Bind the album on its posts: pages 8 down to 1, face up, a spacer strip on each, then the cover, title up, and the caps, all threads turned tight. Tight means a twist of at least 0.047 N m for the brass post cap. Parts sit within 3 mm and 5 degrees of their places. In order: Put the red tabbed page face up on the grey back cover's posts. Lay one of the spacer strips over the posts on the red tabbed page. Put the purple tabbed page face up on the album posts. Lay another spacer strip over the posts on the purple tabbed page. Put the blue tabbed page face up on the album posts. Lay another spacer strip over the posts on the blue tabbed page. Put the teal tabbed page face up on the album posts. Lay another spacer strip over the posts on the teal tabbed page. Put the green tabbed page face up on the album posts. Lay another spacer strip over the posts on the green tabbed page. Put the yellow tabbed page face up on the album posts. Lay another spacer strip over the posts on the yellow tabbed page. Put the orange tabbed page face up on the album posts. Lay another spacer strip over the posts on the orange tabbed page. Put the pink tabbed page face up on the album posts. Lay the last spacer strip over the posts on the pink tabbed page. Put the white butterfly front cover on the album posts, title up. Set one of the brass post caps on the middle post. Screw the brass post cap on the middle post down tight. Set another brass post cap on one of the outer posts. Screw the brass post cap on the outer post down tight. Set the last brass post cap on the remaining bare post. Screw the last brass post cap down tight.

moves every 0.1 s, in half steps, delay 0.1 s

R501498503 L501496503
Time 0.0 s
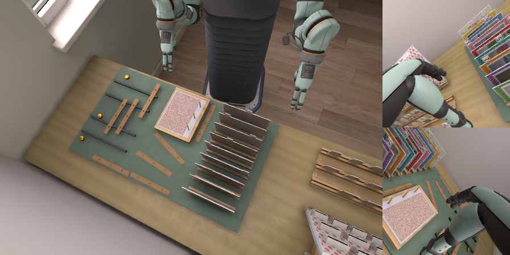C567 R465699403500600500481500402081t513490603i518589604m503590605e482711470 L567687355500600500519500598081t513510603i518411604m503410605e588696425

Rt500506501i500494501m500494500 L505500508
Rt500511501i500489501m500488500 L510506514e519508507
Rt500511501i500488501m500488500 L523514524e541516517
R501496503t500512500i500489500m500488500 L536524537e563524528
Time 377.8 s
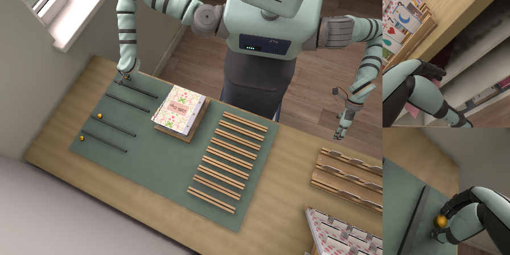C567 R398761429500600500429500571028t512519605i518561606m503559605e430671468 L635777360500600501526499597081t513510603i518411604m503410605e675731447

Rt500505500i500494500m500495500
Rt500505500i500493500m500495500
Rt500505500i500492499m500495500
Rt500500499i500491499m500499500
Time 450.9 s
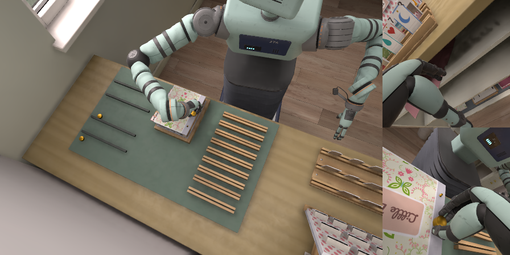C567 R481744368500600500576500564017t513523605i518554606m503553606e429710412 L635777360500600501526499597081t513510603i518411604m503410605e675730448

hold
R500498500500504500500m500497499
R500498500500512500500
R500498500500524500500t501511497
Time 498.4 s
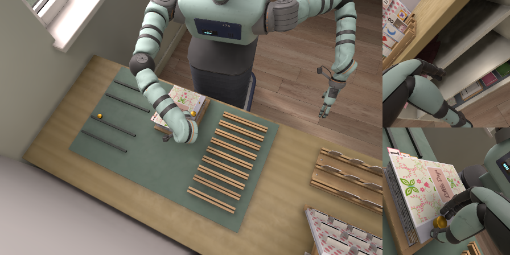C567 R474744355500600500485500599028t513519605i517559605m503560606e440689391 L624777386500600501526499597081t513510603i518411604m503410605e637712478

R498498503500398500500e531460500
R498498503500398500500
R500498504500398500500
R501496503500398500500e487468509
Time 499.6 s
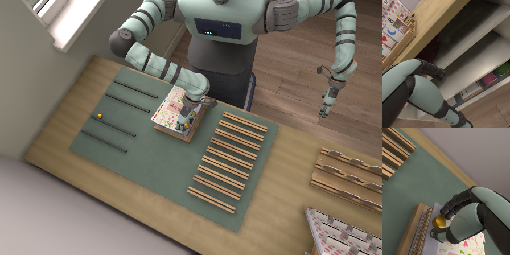C567 R475744355499600500438499421028t513519605i517559605m503560606e429668399 L624777386500600501526499597081t513510603i518411604m503410605e637712478

R498498503501400498500
R498496503499406497500
R497496501499428497500
R497498501499456497500
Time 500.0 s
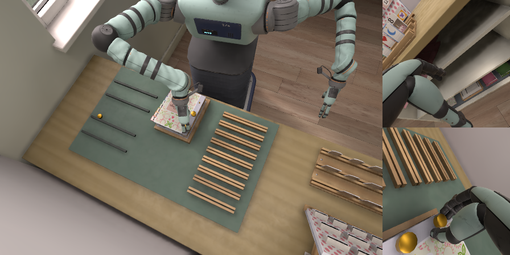C567 R475744355499600500507500400028t513519605i517559605m503560606e412669407 L624777386500600501526499597081t513510603i518411604m503410605e637712477

R498498499499478497500
R497498501500494500500
hold
R499496502
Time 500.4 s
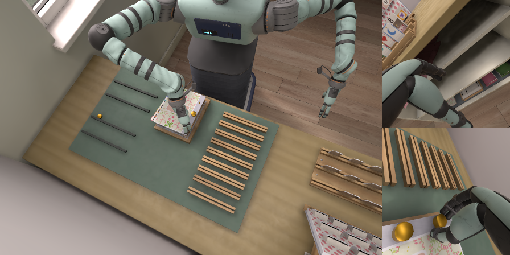C567 R474744355500600499522499402028t513519605i517559605m503560606e408671410 L624777386500600501526499597081t513510603i518411604m503410605e637712477

Rt500504500i500497500m500496500
Rt500506500i500494500m500494500
Rt500506500m500494500
Rt500506500i500494500m500494500
Rt499506499i500499499m500494499
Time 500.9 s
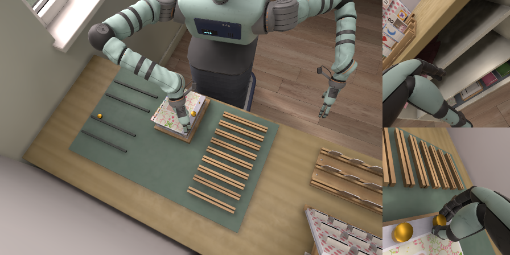C567 R474744355500600499521500402018t513524605i518555606m503554606e408671410 L624777386500600501526499597081t513510603i518411604m503410605e637712477

Rt500501499m500493499
Rt500505499i500495499m500498499
Rt501509497i500491498m500498498
R498498503500502500500t501510497
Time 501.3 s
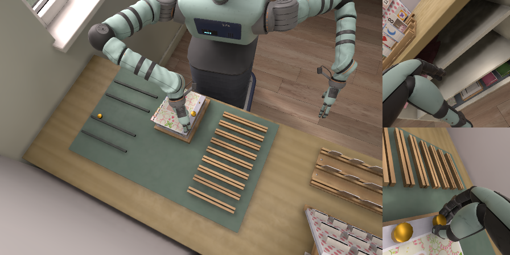C567 R474744355500600500521500402016t513525605i518555606m503551606e408671410 L624777386500600501526499597081t513510603i518411604m503410605e637712477

R500498504500514500500i500493498m500497498
R501496503500530500500
R499496502500560500500
R499496502500588500500t501510498i499492498
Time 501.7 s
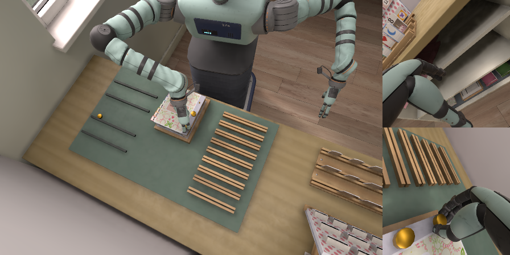C567 R474744355500600500504500400014t513526604i518554606m503552605e410670409 L624777386500600501526499597081t513510603i518411604m503410605e637712478

R499496502500600500500t501511497m501497499
R499496502499602502500i499491497
R499496502499600502500t501512496
R499496502499600502500
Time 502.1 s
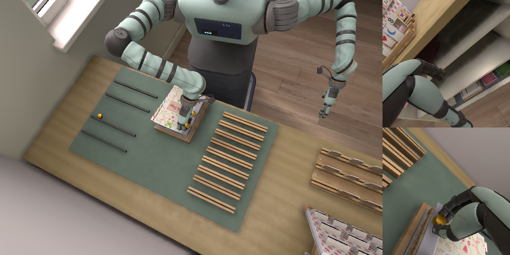C567 R474744355500600500435500424014t513525605i518553605m504551605e425668400 L624777386500600501526499597081t513510603i518411604m503410605e637712477

R499496502500602500500i499492498
R497496501500602500500
R497496501500600500500
R496496502500600500500e540534482
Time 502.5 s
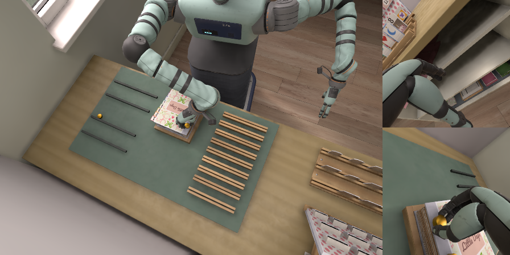C567 R475744355500600500400500492015t512525604i518553606m504551605e440670395 L624777386500600501526499597081t513510603i518411604m503410605e637712478

R496496502500600500500
R496496502500600500500
R496496502500600500500
R496496502500600500500
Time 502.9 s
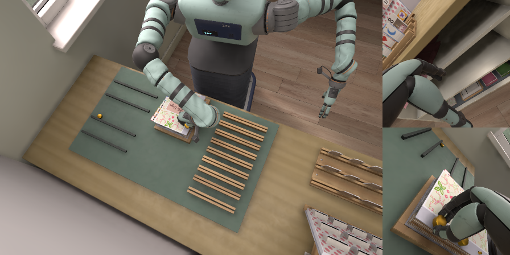C567 R475744355500600500423500563015t512524604i518553606m504551605e447677392 L624777386500600501526499597081t513510603i518411604m503410605e637712478

R496498502500600500500t503513496
R496498502500600500500e467554500
R495496504500600500500
R495496504498602499500
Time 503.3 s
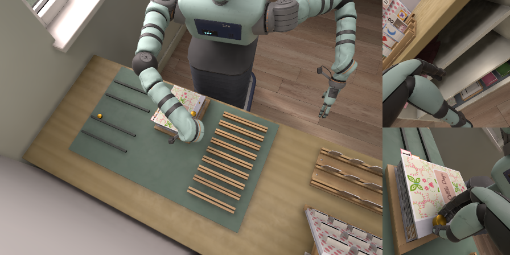C567 R475744355499600501488499599015t513525604i518553606m504551605e443687391 L624777386500600501526499597081t513510603i518411604m503410605e636712478

R495498504498602499500
R495498504498602499500
R495496504498602499500e432590537
R498496503499602497500
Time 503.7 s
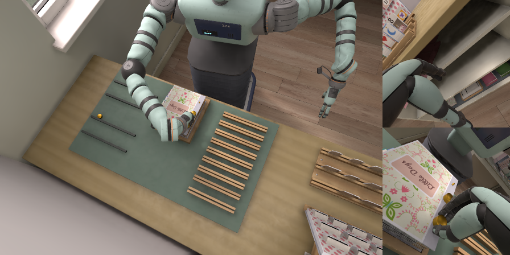C567 R475744355499600500561500579015t513525604i518553606m504551605e428701395 L624777386500600501526499597081t513510603i518411604m503410605e636712478

R496498502499602497500
R496496502498602499500
R496496502497602501500
R498496503497602498500e480576551
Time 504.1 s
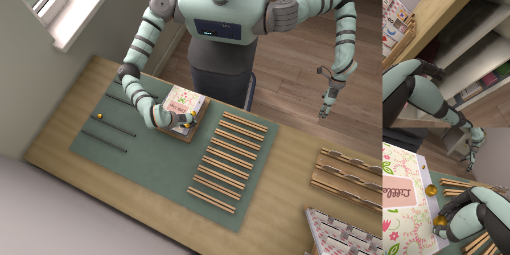C567 R475744355499600501599501515015t512525604i518553606m504552605e417720405 L624777386500600501526499597081t513510603i518411604m503410605e636712478

R498496503497602498500t504513497
R498494503498598499500
R498494503496574500500
R498494503496548500500
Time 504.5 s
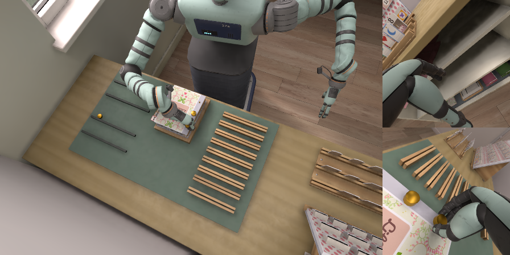C567 R475744355500600501583501444014t514526604i518554606m504552605e413734415 L624777386500600501526499597081t513510603i518411604m503410605e637712478

R499494502497524501500
hold
hold
Rt501509498i499492498m500497499
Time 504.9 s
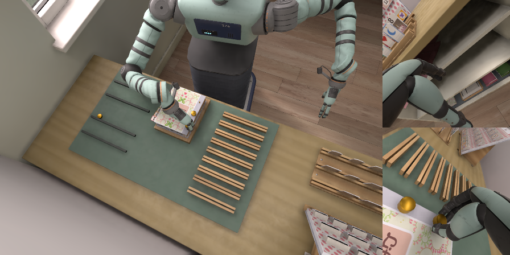C567 R474744355500600501573500432014t514526605i518554606m504552605e413735416 L624777386500600501526499597081t513510603i518411604m503410605e637712478

R498494503498500499500t500503499i500497499m500499499
Rt500499500i500501500m500501500
Rt500499500i500501500m500502500
Rt500498500i500502500m500502500
R499496502t500498500i500502500m500502500
Rt500495500i500505500m500506500
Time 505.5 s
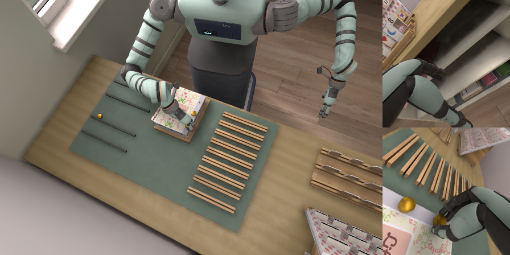C567 R474744355501600500573500432019t514524605i518557606m503555605e413736416 L624777386500600501526499597081t513510603i518411604m503410605e637712478

Rt499496500i500503499m500505500
Ri500501499m500503500
hold
R499498502500498500500
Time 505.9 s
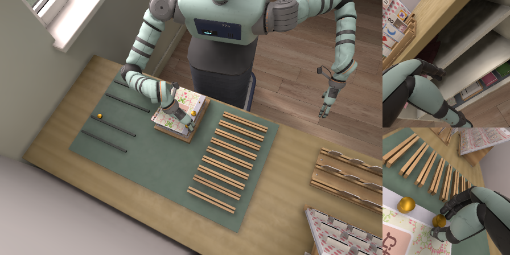C567 R474744355501600500573500432027t513520605i518560605m503559606e413736416 L624777386500600501526499597081t513510603i518411604m503410605e637712478

R499498502500486500500
R498496503500470500500
R498496503500440500500e502482485
R499498502500412500500
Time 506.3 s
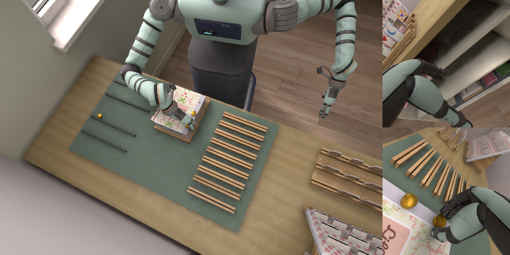C567 R474744355500600500584500446027t513520605i518559605m503559606e413735416 L624777386500600501526499597081t513510603i518411604m503410605e637712477

R499498502500400500500
R499496502500398500500
R499496502498400499500
R499496502498400499500
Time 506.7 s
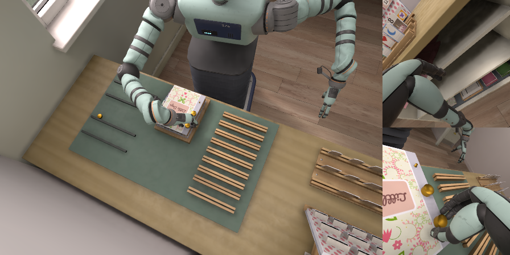C567 R474744355500600501598500518027t513520605i518559605m503559606e415723408 L624777386500600501526499597081t513510603i518411604m503410605e637712477

R498496503500398500500
R499496502500398500500
R499496502498398499500
R499496502498398499500
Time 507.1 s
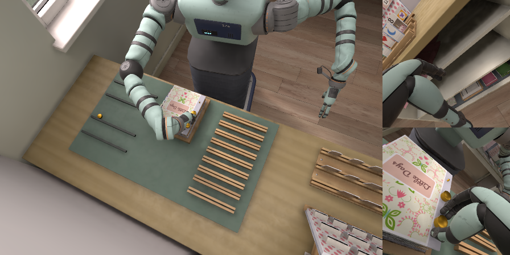C567 R474744355500600501558499581027t513520605i518559605m503559606e425705397 L624777386500600501526499597081t513510603i518411604m503410605e637712478

R499496502498398499500
R499496502497400501500
R498498503497398501500
R498498503500398500500
